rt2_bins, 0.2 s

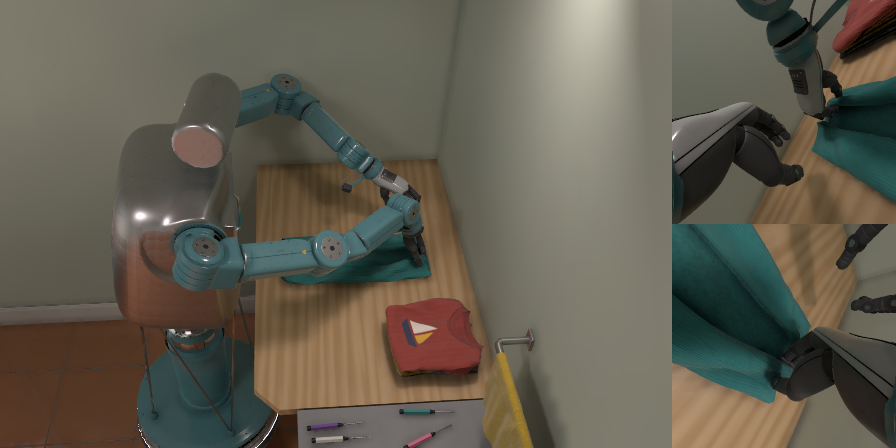R 652 5 799, 26 -47 -84, 29 87 -39, 9, tips 16 37 123, 21 60 125, 4 61 125. L 625 150 872, 31 1 -95, -82 50 -27, 43, tips 15 -18 124, 21 -76 126, 4 -76 125. Base. Camera 221 -1229 2220, 11 70 -71, 99 -14 2

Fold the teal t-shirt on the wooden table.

0 128 131 128 128 128 128 183 128 125 128 128 130 128 128 130 128 128 128 128 128 128 128 140 128 128 128 128 128 128 128 128 128 128 128 128
